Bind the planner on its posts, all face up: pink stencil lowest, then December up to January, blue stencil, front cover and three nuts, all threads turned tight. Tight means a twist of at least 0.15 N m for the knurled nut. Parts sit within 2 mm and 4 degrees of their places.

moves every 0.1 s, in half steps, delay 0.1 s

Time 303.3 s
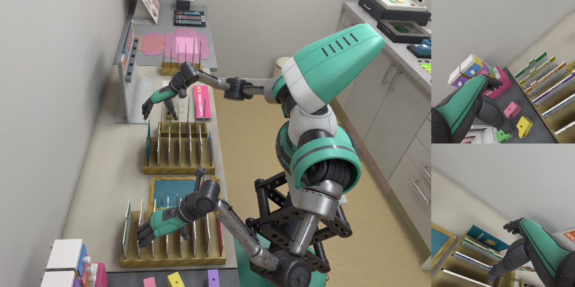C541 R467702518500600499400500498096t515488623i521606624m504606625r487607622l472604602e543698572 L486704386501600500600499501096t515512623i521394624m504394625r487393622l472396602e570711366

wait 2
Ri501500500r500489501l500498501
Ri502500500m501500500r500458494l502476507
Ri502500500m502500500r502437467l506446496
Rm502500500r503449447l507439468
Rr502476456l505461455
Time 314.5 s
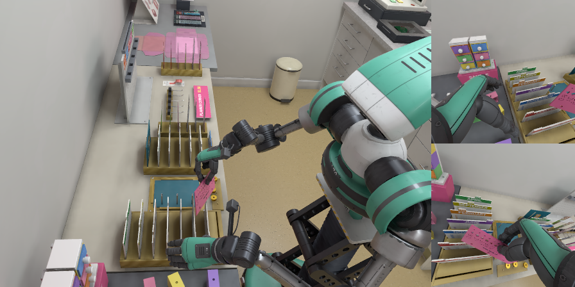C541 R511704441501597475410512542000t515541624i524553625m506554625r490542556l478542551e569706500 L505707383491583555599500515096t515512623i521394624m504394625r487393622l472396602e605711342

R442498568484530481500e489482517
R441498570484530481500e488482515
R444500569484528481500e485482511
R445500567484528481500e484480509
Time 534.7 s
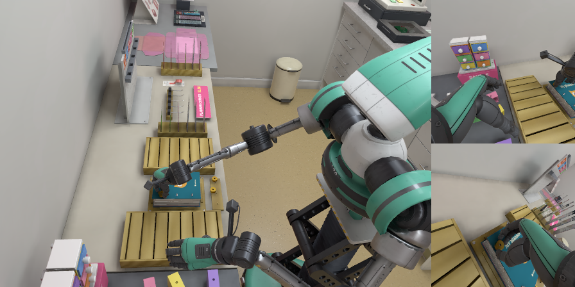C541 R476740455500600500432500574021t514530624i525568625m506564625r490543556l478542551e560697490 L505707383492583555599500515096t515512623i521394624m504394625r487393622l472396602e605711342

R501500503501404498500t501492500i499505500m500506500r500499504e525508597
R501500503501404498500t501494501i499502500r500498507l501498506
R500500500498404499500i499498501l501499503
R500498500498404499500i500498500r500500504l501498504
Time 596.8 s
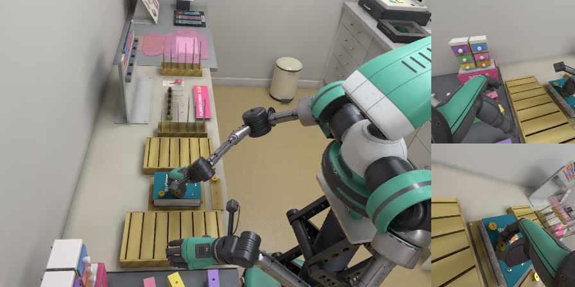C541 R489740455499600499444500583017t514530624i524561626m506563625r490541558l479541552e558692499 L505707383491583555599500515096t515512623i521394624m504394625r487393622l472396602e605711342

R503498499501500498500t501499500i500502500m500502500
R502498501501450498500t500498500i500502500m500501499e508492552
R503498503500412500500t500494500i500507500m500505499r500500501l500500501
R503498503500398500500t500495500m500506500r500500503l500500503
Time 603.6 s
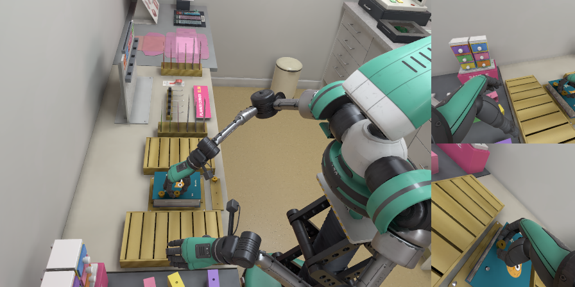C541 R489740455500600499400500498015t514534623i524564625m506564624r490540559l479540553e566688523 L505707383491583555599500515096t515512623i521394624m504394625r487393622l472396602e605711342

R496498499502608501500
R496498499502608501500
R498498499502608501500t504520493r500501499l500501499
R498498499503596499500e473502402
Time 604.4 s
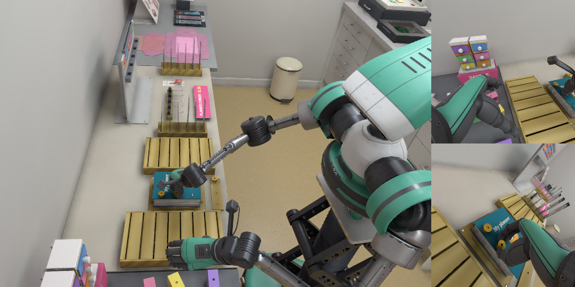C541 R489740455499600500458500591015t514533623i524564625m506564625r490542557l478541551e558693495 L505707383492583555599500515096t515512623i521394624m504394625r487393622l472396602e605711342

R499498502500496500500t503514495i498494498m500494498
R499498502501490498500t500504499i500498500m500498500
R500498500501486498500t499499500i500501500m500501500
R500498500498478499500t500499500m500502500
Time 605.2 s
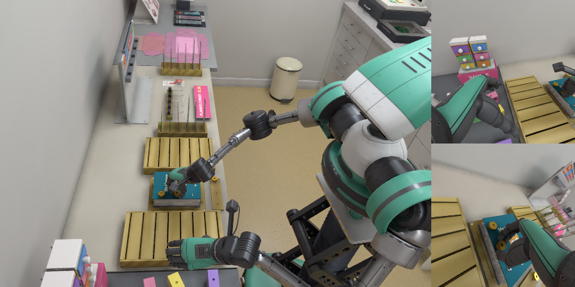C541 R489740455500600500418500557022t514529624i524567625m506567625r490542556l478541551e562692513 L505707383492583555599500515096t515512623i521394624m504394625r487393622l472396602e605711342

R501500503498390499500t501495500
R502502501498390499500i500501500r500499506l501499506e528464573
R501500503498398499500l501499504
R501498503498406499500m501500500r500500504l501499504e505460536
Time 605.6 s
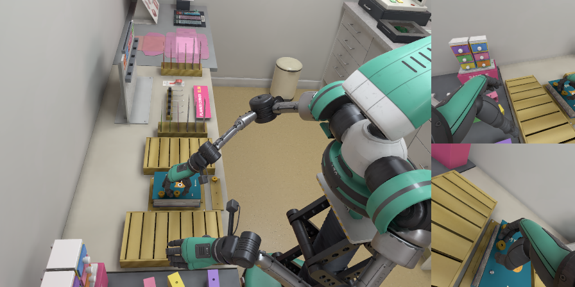C541 R489740455501600501402501479031t515524624i524569625m506570625r490540562l479540556e568684528 L505707383491583555599500515096t515512623i521394624m504394625r487393622l472396602e605711342

R499500502498410499500t500503500i499499500m501499500r500500503l500500502
R497498503498414499500t501510498i499495499m500495498r499500500l500501500e489474502
R497498503498416499500t500503500i500496500m500496500r500500501l500500501
R497498503498414499500t500502501i500497501m500496501r500500501
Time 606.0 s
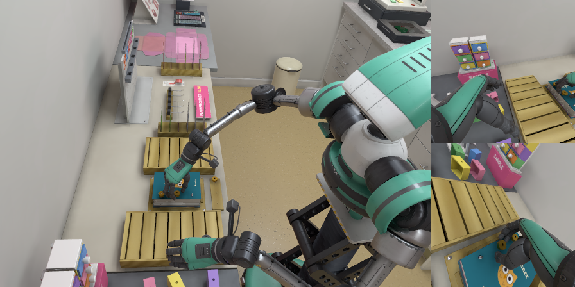C541 R489740456500600501436501423023t515529623i523567625m506567624r490540565l479540558e566679529 L505707383491583555599500515096t515512623i521394624m504394625r487393622l472396602e605711342

R497500501496410499500i500502500m500497501
R501500498496436499500t500502501i500502500m500502500
R501498498498482499500t500504500
R502498501502528501500t500505500
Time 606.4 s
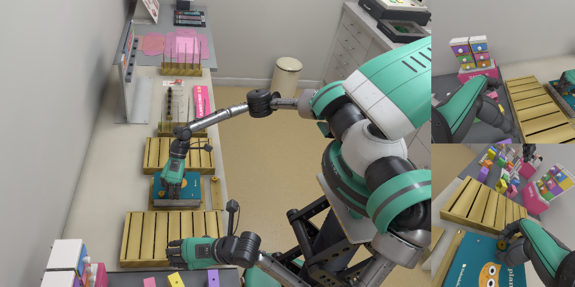C541 R489740456501600499482500402023t515530625i524568625m506566625r490540566l479539560e562681522 L505707383492583555599500515096t515512623i521394624m504394625r487393622l472396602e605711342

R502500501502564501500t500502500i500499500m500499500
R503500499500580500500t501507498i499496499m500495499r500500499l500500499
R503500499499582502500t502515495i499492498m500491497r500500497l500500497
R501500496499584502500t502521492i499490497m499489496l501500497
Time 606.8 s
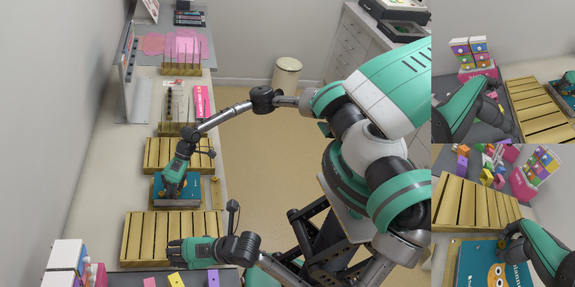C541 R489740456501600500439501421018t515533624i523567625m506566625r490540566l479539559e567679530 L505707383491583555599500515096t515512623i521394624m504394625r487393622l472396602e605711342

R501498496500584500500r500500497
R501498496500586500500t502520492i499491497r500500497l501501498
R499498497502590501500l501500498
R497498497502594501500r500500497l500500498
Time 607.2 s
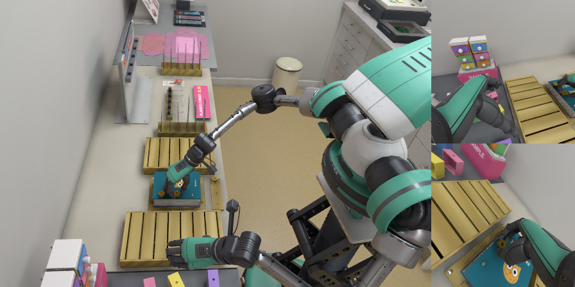C541 R489740456501600499407501464015t515535624i524565625m505564625r490540562l479539556e567681530 L505707383492583555599500515096t515512623i521394624m504394625r487393622l472396602e605711342

R497498497501596503500i498491498r500500497l500500498
R499498497501596503500
R496496499502596501500r500501497l500501498
R496498499501596498500t502516494i499493498m500493497e467516413
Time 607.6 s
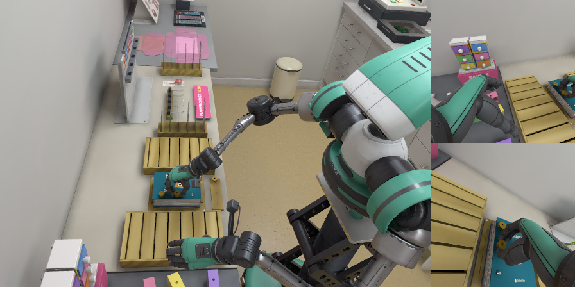C541 R489740455499600499406500533015t514534624i523565625m505564625r491540559l479540554e563688518 L505707383491583555599500515096t515512623i521394624m504394625r487393622l472396602e605711342

R498496499501596498500t501507498i500498499m500497499r499500500l501500500
R498496499503590499500t501500500i500501500m500501500r500499502l500499501
R500496500503554499500t500499500i500502500m500502500
R502496501503506499500t501499500i500503500m500502500
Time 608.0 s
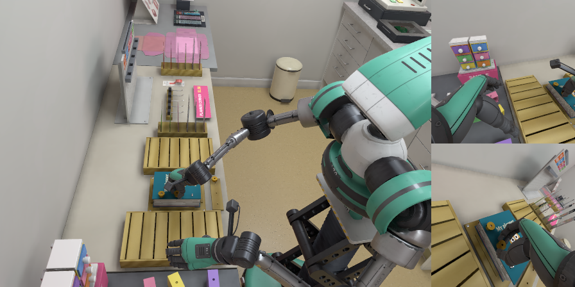C541 R489740455499600499449500586017t514532624i523565625m505565625r490540558l479540553e557691499 L505707383491583555599500515096t515512623i521394624m504394625r487393622l472396602e605711342

R501498503501454498500t501499500i500503500m500502500
R503500503499414497500t500497500i500504500m500504500e519488586
R503500503501398498500t500497500i500501500m500503500
R503500503501394498500t500497499i500499500m500501500
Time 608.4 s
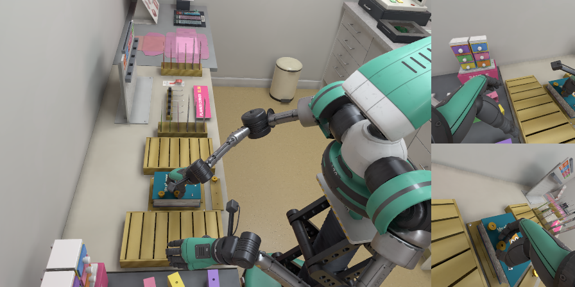C541 R489740455500600500422500562025t514529624i523569625m505569625r491540559l479539553e560689512 L505707383492583555599500515096t515512623i521394624m504394625r487393622l472396602e605711342

R504502501499392497500t500499500m500499500e532470589
R503502503498392499500t500497500i500500501m501500500r500500502l500500503
R501500503498394499500t500497500
R501500503499394497500t501497500i500502500l501499503e512462541
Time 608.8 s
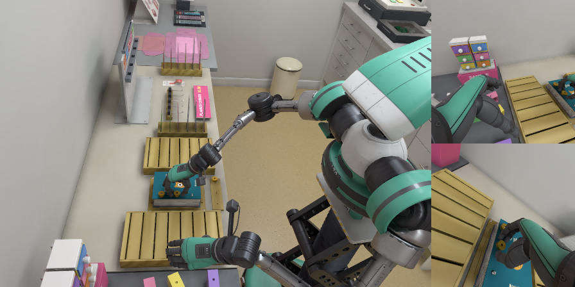C541 R489740455500600501401500487027t514527624i523568625m506569625r491540560l478539555e567683528 L505707383492583555599500515096t515512623i521394624m504394625r487393622l472396602e605711342

R499498504499402497500r500500502l501499502
R497496503496414499500l500500502
R497498501496418499500t500501500i500499500r499501504l500501503
R497498501497416501500t500507499i500496499m500497499r499501502l500501501
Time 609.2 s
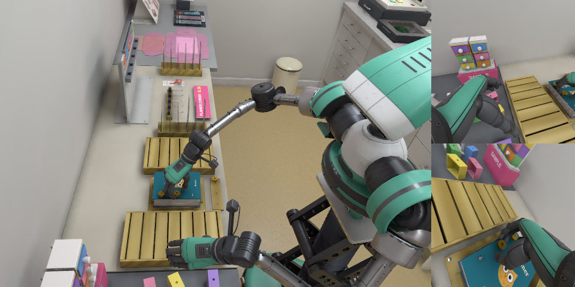C541 R489740456501600501432502426030t515525624i523570625m506569625r491540563l479539558e566679529 L505707383491583555599500515096t515512623i521394624m504394625r487393622l472396602e605711342

R497496501497416501500t500502500i500498500m500498500r500500503l500500501
R497500501498408499500t500503501i500497501m500496501
R498500499498402499500t500501501m500497501r500500501
R499500497498430499500t500503500i500502500m500496500
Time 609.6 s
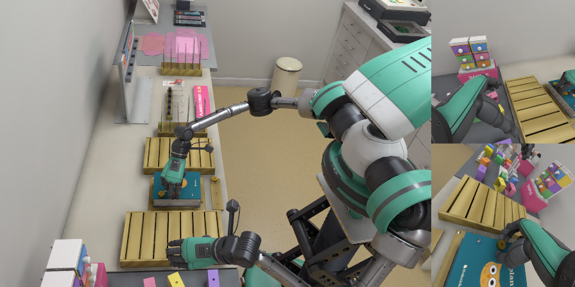C541 R489740456500600500493500400024t515528624i523567626m506567625r490540566l478539559e558681517 L505707383491583555599500515096t515512623i521394624m504394625r487393622l472396602e605711342

R500498500500470500500t500504500m500501500
Rt500504500m500502500
Rt500504500
Rt500504500
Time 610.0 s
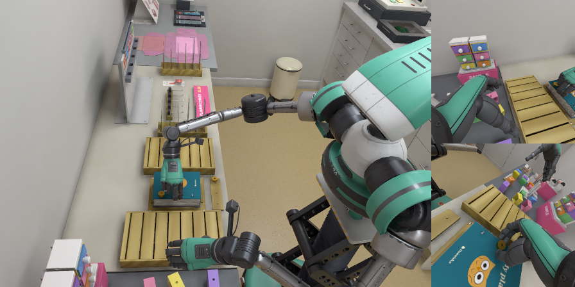C541 R489740456501600500515500401022t515532624i523570625m506567626r490540566l478539559e556680513 L505707383492583555599500515096t515512623i521394624m504394625r487393622l472396602e605711342

Rt500502499i500499500m500498499
R501500498500518500500t501506498i500497499m500495498r500500498l501500499e507496520
R501502498502560501500t501509497i500495499m500494498r500500497l501500497
R503502499502590501500t501511497
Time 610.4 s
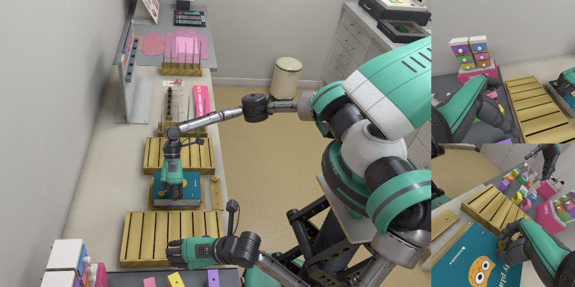C541 R488740456501600501504501400019t515533624i523568625m506565625r490540565l479539559e559680519 L505707383492583555599500515096t515512623i521394624m504394625r487393622l472396602e605711342

R505500498499592502500t501512497i500497500m500496499r500500497l501500497
R503500497497588501500t502514495i499496499m500494498r500500497l501501497
R504502495498586499500t502516494i499494498m499492497e530516528
R502502494500584500500t503518493i499493498m499491497r500500497l500500498e529546507
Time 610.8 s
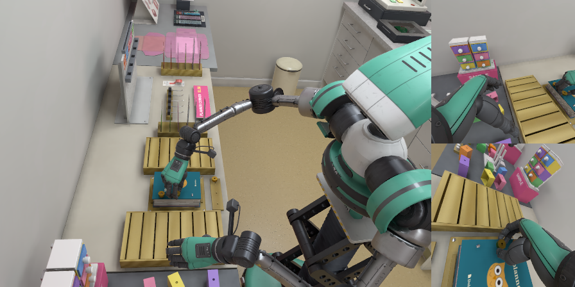C541 R489740456501600500440501420016t515535624i524566625m506565625r490540561l479539555e567680530 L505707383492583555599500515096t515512623i521394624m504394625r487393622l472396602e605711342

R502500494501588503500t503520492i499493498m500490496l500500498e525558490
R500498496501596503500m500491497r500501497
R498498495501604503500l500501498
R498498495501608503500
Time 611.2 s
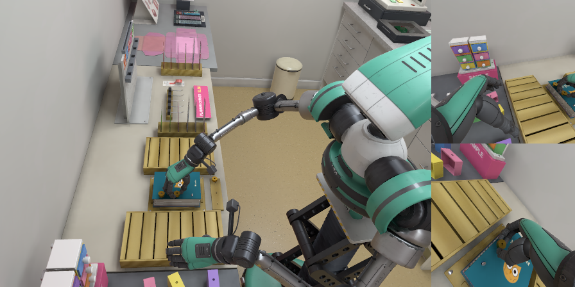C541 R490740456501600499403501476015t515535623i523566624m506564625r490540558l479540553e569690525 L505707383491583555599500515096t515512623i521394624m504394625r487393622l472396602e605711342

R497498497501610503500
R497498497502610501500i499493498r499501499l500501499e468526411
R494498498502610501500t502514496i499495499m500494498r500501499
R494498498502610501500t501504499i500498500m500498500r501500500l500500501e466504393
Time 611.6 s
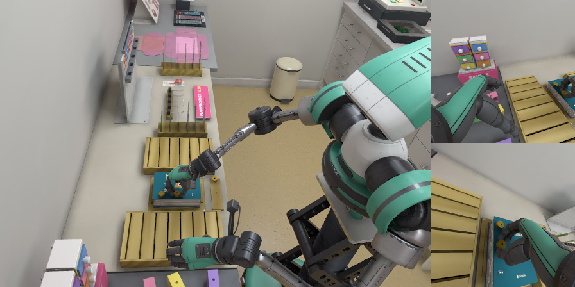C541 R490741455500600499416501554015t515535623i523566624m506564625r490541557l478541551e563697507 L505707383491583555599500515096t515512623i521394624m504394625r487393622l472396602e605711342

R496496499502598501500t501500500i500501500m500501500r500499501l500499501
Rt501499500i500502500m500502500
R500498500503498499500i500503500
R501498503502446501500t500498500i500503500m500502500
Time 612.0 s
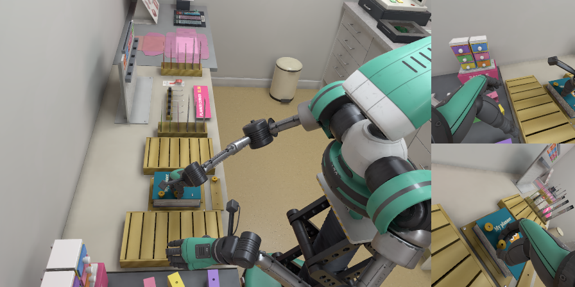C541 R489740454500600499454501589020t514532624i523567624m506567625r490540558l478540552e560696496 L505707383492583555599500515096t515512623i521394624m504394625r487393622l472396602e605711342

R500498504500410500500t500497500i500503500m500503500
R502500505501396498500i500501500e525484604
R503500503501394498500t500498499i500498500m500501500
R501500503498394499500t500498499i500497500r500500501
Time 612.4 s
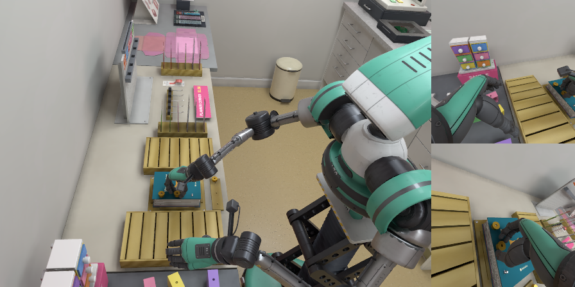C541 R489740455500600500409500542025t514529624i523570625m506569625r490540558l478540552e565694515 L505707383492583555599500515096t515512623i521394624m504394625r487393622l472396602e605711342

R501500503498394499500t500496500i500499500r500500502l500500503
R501500503498396499500t500496501i500501501m500501500r500501504l501499503
R499498502498398499500i500502501r500500504e507458543
R499498504498404499500t501498500l501498503
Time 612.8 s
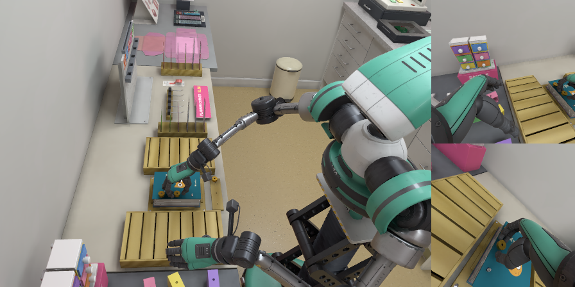C541 R489740455501600501406501466029t514525624i523569625m506570625r490541561l478540555e569687528 L505707383491583555599500515096t515512623i521394624m504394625r487393622l472396602e605711342

R497498503498412499500t501499500i500501500r500500502
R497498503498414499500t501501500i500499500m501498500r500500504l500501503
R497498501498414499500t500501500r500500502l500501503
R496498500496412499500t500503500i500497500m500497500r500500503
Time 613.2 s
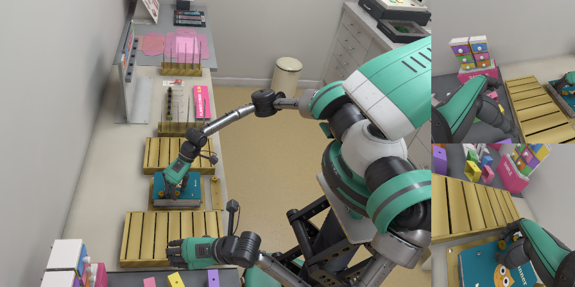C541 R489740456501600501441501419031t515524624i523570625m506570625r490540564l479538557e567684528 L505707383491583555599500515096t515512623i521394624m504394625r487393622l472396602e605711342

R496498500498404499500t500504500i500495500m500495500r500500501
R498500499497408501500t500504500i500495500m500495500
Rt500504500i500499500m500495500
R502500501500504500500t500504500i500501500m499500500
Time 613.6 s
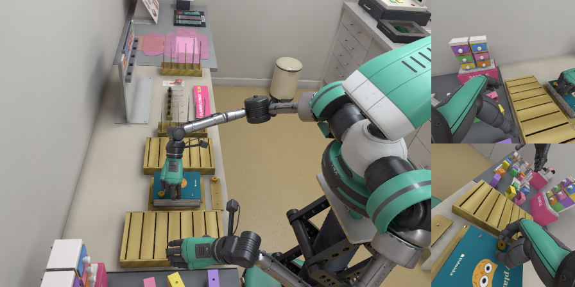C541 R488740456501600499510499400021t515529624i524565626m506564625r490540566l479539560e558684513 L505707383492583555599500515096t515512623i521394624m504394625r487393622l472396602e605711342

R503500503502554501500m500501500e527500553
R503500503502588501500t500502499i500497499m500497499
R504500500500596500500t501508497i499493498m500494498r500500498l500500498
R503500497499592502500t501514495i499489497m500490496r500500497l501500497
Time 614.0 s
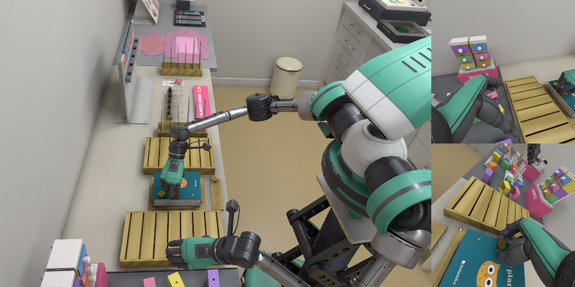C541 R489740456501600501466501406019t515531624i524566625m506565626r490540566l479539560e565683525 L505707383491583555599500515096t515512623i521394624m504394625r487393622l472396602e605711342

R501500498499588502500t502519493i498489497m499488495
R503498499499586502500t502519493r500500497l501501497e518510515
R503498499501588503500r500500497
R501498498500596500500i499490497l500500498
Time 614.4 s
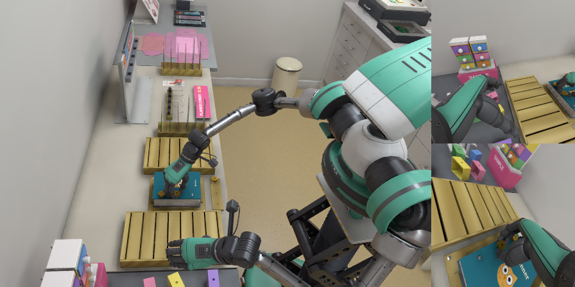C541 R489741456501600500416501446015t515533623i523563625m505563625r490540562l479540556e569685529 L505707383492583555599500515096t515512623i521394624m504394625r487393622l472396602e605711342

R499498497499604502500r500500497l500500498
R499498497501606503500l500500498
R499498497502608501500
R499498497502608501500r500501498l500501498e466524410
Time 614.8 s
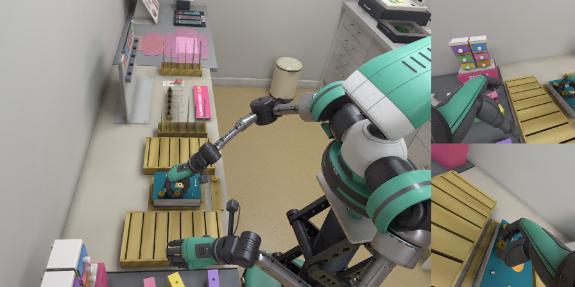C541 R489741455500600499402500520015t515533623i524563625m505562625r491540559l479540553e566693517 L505707383491583555599500515096t515512623i521394624m504394625r487393622l472396602e605711342

R499496497502606501500
R499496497502606501500
R501496498503594499500t502520493r499501499l500501499
R501496498503554499500
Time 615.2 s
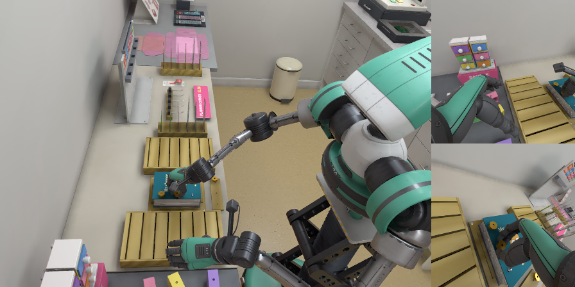C541 R489741455499600499446500584015t515532623i524562625m505562625r491541557l479541552e560696496 L505707383492583555599500515096t515512623i521394624m504394625r487393622l472396602e605711342

Rt503519493m501491496r499501499
Rt502513496i498494498m501493498r500501499
hold
Rr500501499
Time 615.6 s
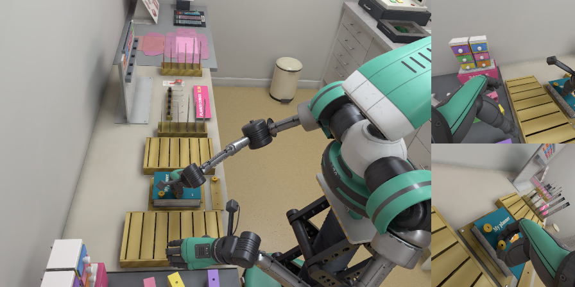C541 R489741455500600500459500591016t515532623i524563625m506563625r490542556l478542551e559696494 L505707383492583555599500515096t515512623i521394624m504394625r487393622l472396602e605711342

Rt502513496
hold
R500494500
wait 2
R501496498500496500500t502512496i499494498m500493497
R503496499500490500500t501505499i500497500m500497499
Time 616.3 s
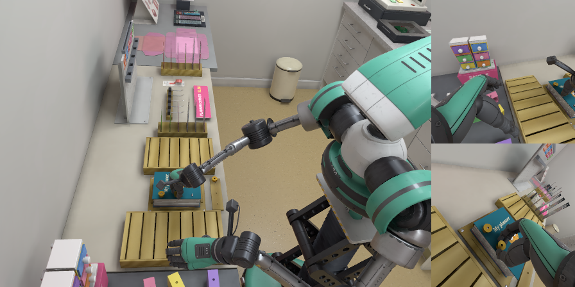C541 R489740455500600500458500591016t515532623i523563625m506563626r490543556l478542551e559696494 L505707383492583555599500515096t515512623i521394624m504394625r487393622l472396602e605711342

R503496499500486500500t500499500i500501500m500501500
R500496500498478499500
R500498500498446499500t499498500i500501500m500502500e510494559
R502500501500410500500t500498500i500502500m500502500
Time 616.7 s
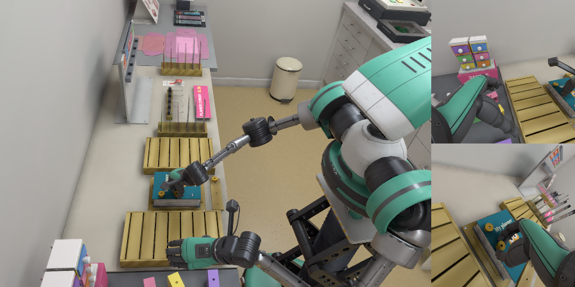C541 R489740455500600500438500578020t515530624i523565625m506565626r490543556l478542551e560695501 L505707383492583555599500515096t515512623i521394624m504394625r487393622l472396602e605711342

R503500503500394500500t500496500i500504500m500503500
R503500503498392499500t500495500i500504500m500505499r500498504l500498504
R503502503499392497500i500503500m500504499r500499504l500499503e531466589
R501500503499392497500i500502500r500498507l501498506
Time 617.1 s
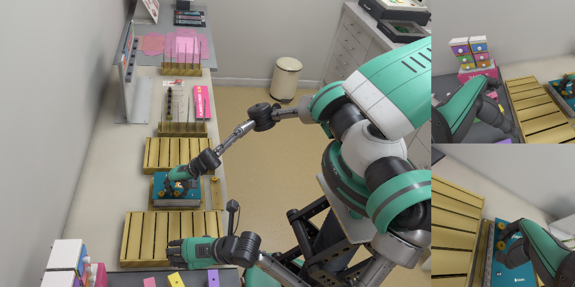C541 R489740455501600500400501509029t515525624i524569625m507570625r490541559l478540554e567691521 L505707383491583555599500515096t515512623i521394624m504394625r487393622l472396602e605711342

R499498502498396499500t500499501
R499500502498402499500t500500501i500499500m500499500r500499506l501499505e507462539
R499500504498408499500t501503500i500498500r500500503e493458523
R496498505496414499500t501501500i500499500m500498500r500500502
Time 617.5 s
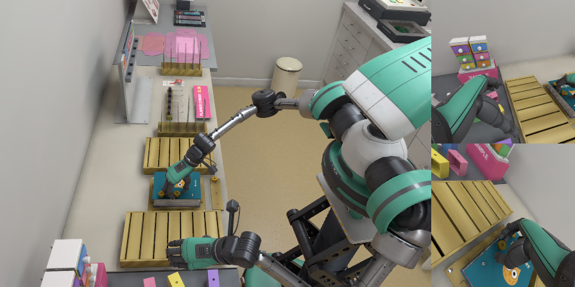C541 R489740456501600501421501439029t515525625i524569625m507570625r490540565l479539559e568682530 L505707383492583555599500515096t515512623i521394624m504394625r487393622l472396602e605711342

R495498502496416499500t500504500i500497500m500497500
R496498500498414499500t500504500i500495500m500495500
R497498501497412501500t500505500i500495500m500495500
R500500500497442501500t500505500i500499500m500495500
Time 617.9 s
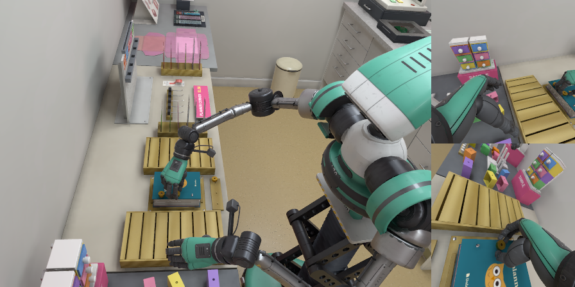C541 R489740456500600500473501404021t515529624i524566626m506565625r490540566l479539560e563682523 L505707383491583555599500515096t515512623i521394624m504394625r487393622l472396602e605711342

R500500500498486499500t500504500m499500500
R502500501500532500500t500501499i500497499m500499499
R502500501502568501500t501509497i499492498m500495498r500500499l500500499
R504500500502586501500t502518494i499489497m500491497r500500497l500500497
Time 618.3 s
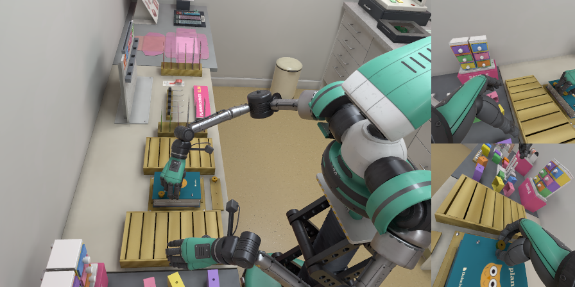C541 R489740456501600500457501410018t515531624i524564625m506564625r490540566l479539559e565682526 L505707383492583555599500515096t515512623i521394624m504394625r487393622l472396602e605711342

R503500497500588500500t503521492i498487496m499489495l501500497e529516524
R503500499499588502500m499490496r500500497
R503500499501592503500m500490496r500500497l501501497e514530492
R501500496502594501500t503520493
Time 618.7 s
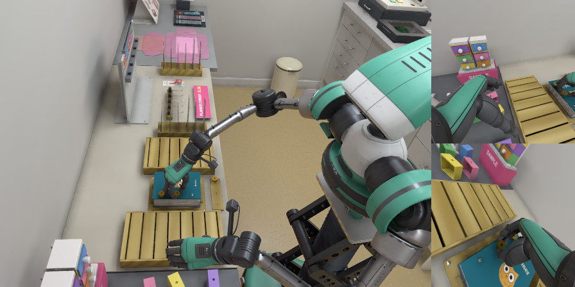C541 R489740456501600500410500456015t515533623i524563625m506563624r490540562l479539556e569686529 L505707383492583555599500515096t515512623i521394624m504394625r487393622l472396602e605711342

R500498496500594500500r500500497
R500498496501596503500r500501497l500500498
R500498496501596503500
R499498497502596501500r500501498l500500498e472524423
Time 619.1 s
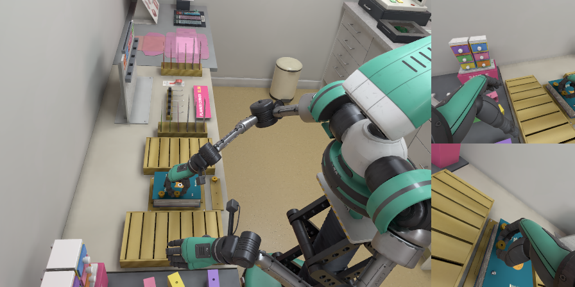C541 R489740455500600499403500525015t514532624i524563625m506563625r490541558l479540553e567693518 L505707383492583555599500515096t515512623i521394624m504394625r487393622l472396602e605711342

R499498497502596501500e465510418
R499498497502596501500t502512496i499494498m500495498
R497496497502594501500t500501500i500499500m500499500r500500501l500500501
R499496497503574499500t500499500i500501500m500501500
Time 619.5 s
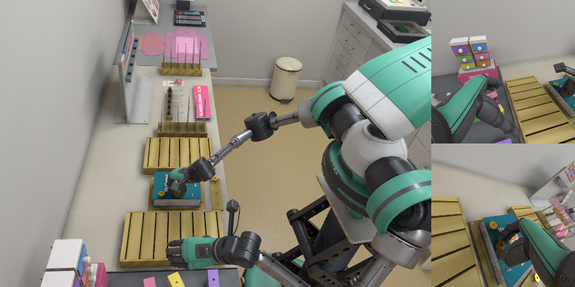C541 R489740455499600499443501582017t514531624i524563625m506563625r490541558l479540552e561696500 L505707383491583555599500515096t515512623i521394624m504394625r487393622l472396602e605711342

R501496498503530499500t500499500i500502500m500502500
R501498498501478498500t501499500i500503500m500502500e500494522
R502498501500432500500t501498500i500503500m500502500
R503498503500404500500t501494500i500505500m500505500r500500502l500500502
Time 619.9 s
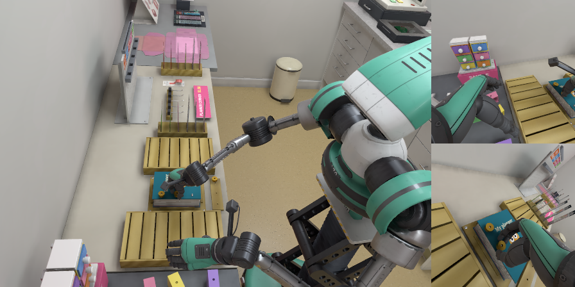C541 R489740455500600499442500582021t514530624i524566625m506566625r490541559l479540553e560695497 L505707383492583555599500515096t515512623i521394624m504394625r487393622l472396602e605711342

R503500503501394498500r500499504l501498503
R501500503501394498500m500503500r500499504e528472594
R502500501498394499500i499501500r500499504l501499503
R501498503498394499500r499500503
